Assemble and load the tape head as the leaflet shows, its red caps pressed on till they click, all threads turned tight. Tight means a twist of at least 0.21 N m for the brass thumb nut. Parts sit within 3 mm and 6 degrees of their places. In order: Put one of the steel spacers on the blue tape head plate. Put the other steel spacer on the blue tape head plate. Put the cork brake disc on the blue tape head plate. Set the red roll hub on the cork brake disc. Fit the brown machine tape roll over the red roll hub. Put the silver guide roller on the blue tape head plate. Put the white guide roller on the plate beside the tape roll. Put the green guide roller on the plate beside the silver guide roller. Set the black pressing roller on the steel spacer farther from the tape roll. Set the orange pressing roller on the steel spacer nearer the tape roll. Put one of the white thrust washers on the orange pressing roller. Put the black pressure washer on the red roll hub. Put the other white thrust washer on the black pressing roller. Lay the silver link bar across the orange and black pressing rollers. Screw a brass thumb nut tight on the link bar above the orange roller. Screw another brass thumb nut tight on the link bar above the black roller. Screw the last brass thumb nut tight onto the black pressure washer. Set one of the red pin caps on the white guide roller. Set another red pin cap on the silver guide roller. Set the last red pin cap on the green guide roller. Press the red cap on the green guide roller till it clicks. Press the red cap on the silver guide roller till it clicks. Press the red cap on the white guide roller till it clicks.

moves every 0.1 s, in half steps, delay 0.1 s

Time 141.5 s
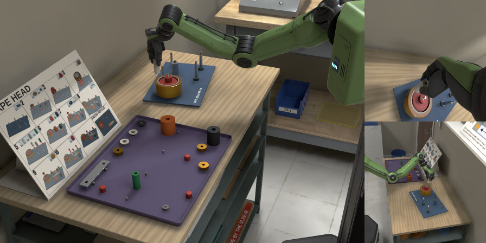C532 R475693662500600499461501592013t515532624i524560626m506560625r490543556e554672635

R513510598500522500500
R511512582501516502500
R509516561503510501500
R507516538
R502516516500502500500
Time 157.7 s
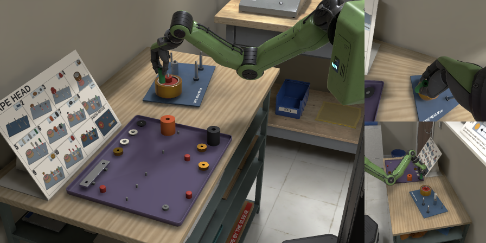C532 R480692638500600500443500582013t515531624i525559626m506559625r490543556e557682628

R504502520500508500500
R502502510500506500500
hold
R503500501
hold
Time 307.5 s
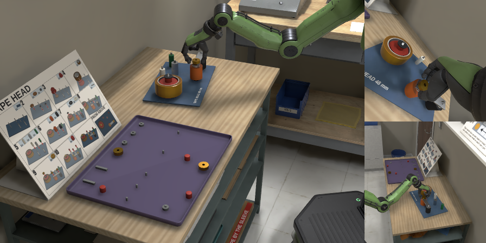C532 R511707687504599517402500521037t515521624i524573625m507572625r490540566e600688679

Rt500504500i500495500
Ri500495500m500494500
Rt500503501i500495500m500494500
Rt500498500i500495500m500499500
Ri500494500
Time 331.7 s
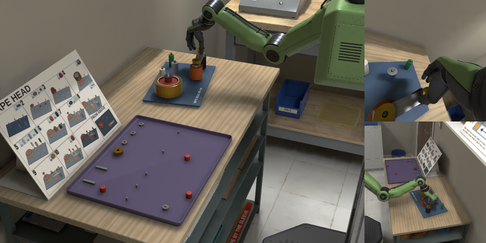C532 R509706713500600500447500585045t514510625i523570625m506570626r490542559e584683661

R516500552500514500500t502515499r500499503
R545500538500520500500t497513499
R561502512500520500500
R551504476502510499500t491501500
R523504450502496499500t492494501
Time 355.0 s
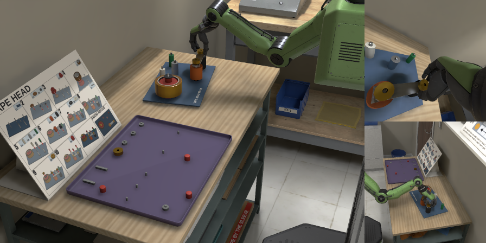C532 R517707710509599507438500578032t515523624i524570625m506570625r490540566e590687660

Rt500499500i500495500m500495500
Ri500495500m500495500
Rt500501500i500499500m501500500
Rt501512498i499495499m500496498r500500499
Rt502523494i498490497m500490496r500500497
Rt502529490i498485495m499486494
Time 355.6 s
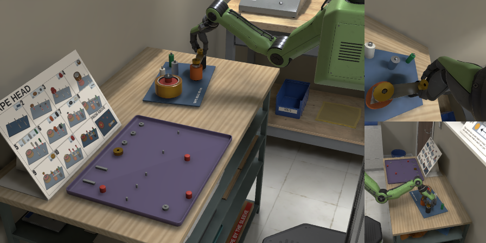C532 R517707710509599507438500578025t516526624i524565626m506566625r490540565e590687660

Rr500500497
Rt502529490i498484494m499485493r500500497
Rt502528490m500485494
Rr500500497
hold
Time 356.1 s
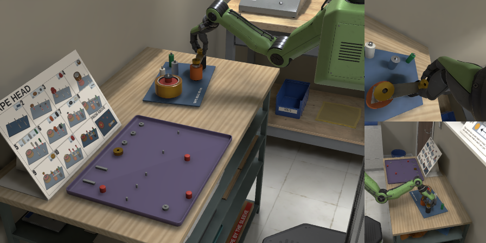C532 R517707710509599507438500578023t516526624i524564625m506564625r490540560e590687660

Rr500501497
R500498500498508505500
R501498502494520511500
R503498501491528514500t501529490i497485495r500501499
R503498501490532517500
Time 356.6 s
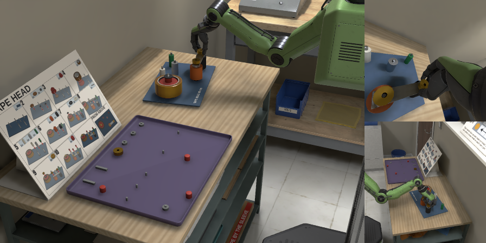C532 R517707710501600501450500587023t513526624i524564625m506565625r490542557e591687660

R505500502490532519500
R507500502491532521500t507529490i498486495r500501499
R505500502493524516500
R504500500497512508500
R504500500t511529490
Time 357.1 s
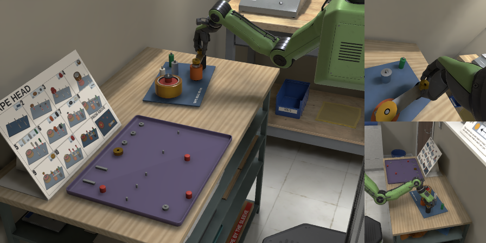C532 R517707710488599496468500595022t510527624i525563625m507565625r490543556e593689661

R503500501
hold
Rt512529489
hold
Rt513529489
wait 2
R503500501497512508500t513529490i496486495
R504500500495522515500
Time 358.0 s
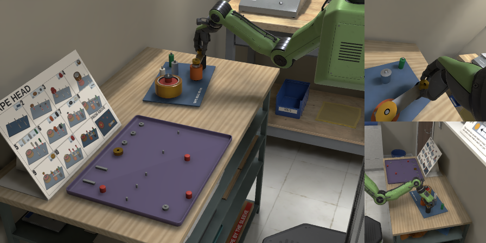C532 R517707710486599496471500596022t512527624i525563625m507565625r490543556e593689661

R507500502495526519500t514530489
R507500502495526521500
R506502500495524521500
R506502500497520519500t516530489m498483493
R506502500497512510500
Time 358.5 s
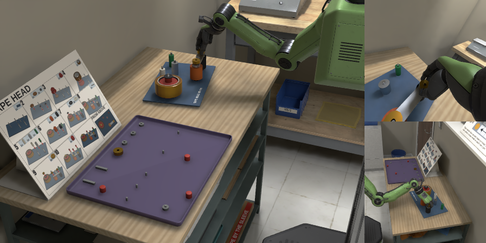C532 R517706710467594497490499599023t520527624i524563625m507566625r490543556e598692660

R506502500t505528489
Rt495521492i498486494m500483493
Rt489510496i498489496m500487495
hold
R509504496499502498500
R511504496
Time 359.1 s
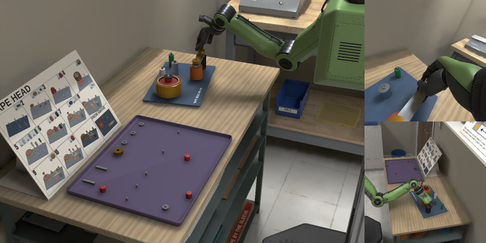C532 R516706711465594498492500600004t529543619i523560625m506564625r490543556e599692661

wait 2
R509504496499500498500t491506498i499492496m500489495r500500501
Rt490495502i500501499m500497498r500499504
R507504495t488481505i501510501m501507500r500500507
R505504496t488477505i501513501m501510501r500498508
R504504494t485473505i501512501m501511501r500498506
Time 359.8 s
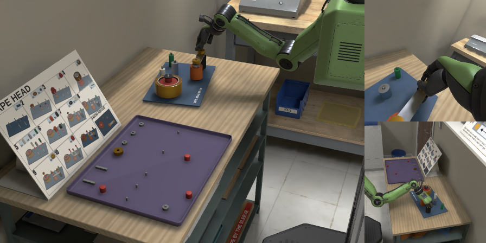C532 R516706711465594498493500600017t527537621i524569625m506570625r490542563e598691661

Rt484474503i500506500m500505500
R500508500t485481501m500501500
Rt497498500
R502500499t501505500
R504500499t504508500
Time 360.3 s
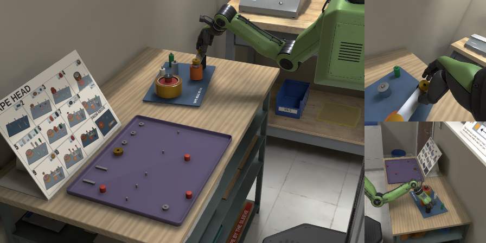C532 R517707710466594497492500600046t512514624i524575625m507574625r490540566e599692660

R502500499t504507500
Rt502503500
hold
hold
R500488500
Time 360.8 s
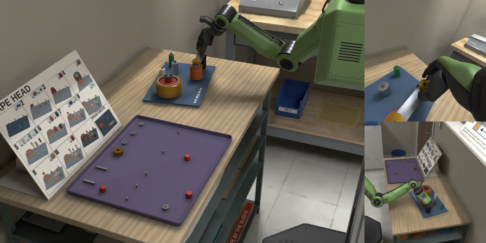C532 R517707710466594497492500600040t515520624i524575625m507574625r490540566e599692660

R497478499499500498500
R493468492500496496500
R486466480500488496500
R472474462502478493500
R458484443502470493500
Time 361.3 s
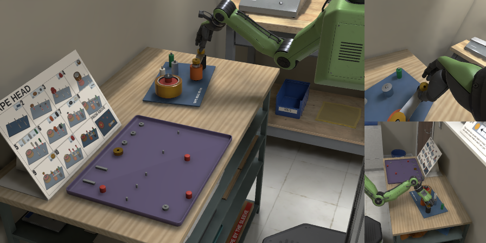C532 R514700706470595495484500599040t515520624i524575625m507574625r490540566e594690660

R453492437502466493500
R453494435502466493500
R453496435502466495500
R453496435504464494500
R453498437504464494500
